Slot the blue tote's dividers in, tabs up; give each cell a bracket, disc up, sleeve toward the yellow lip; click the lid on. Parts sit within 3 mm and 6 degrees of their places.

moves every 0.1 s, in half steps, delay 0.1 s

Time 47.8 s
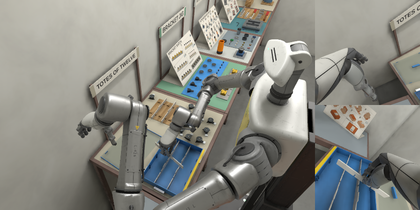C544 R507754413499600493434494425000t517542635i526557636m507557636r489545564e574709508 L444658377500600500591500459104t509510633i525388635m506387635r489387631e484657294

R490506399497460501500
R495516434497474501500
R498524468497488501500
R501518491
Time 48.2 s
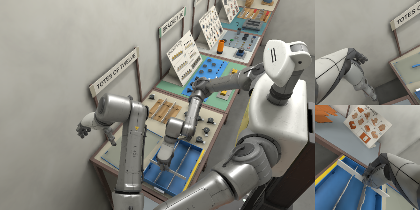C544 R505757398501600493450494414000t517542635i526557636m507557636r489545564e562708500 L444658377500600500591500459104t509510633i525388635m506387635r489387631e484657294

hold
hold
hold
hold
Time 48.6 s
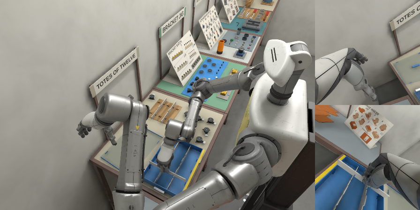C544 R505758398501600492450493414000t517542635i526557636m507557636r489545564e562709499 L444658377500600500591500459104t509510633i525388635m506387635r489387631e484657294

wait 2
Rt501507498i500497499
hold
R503500502
hold
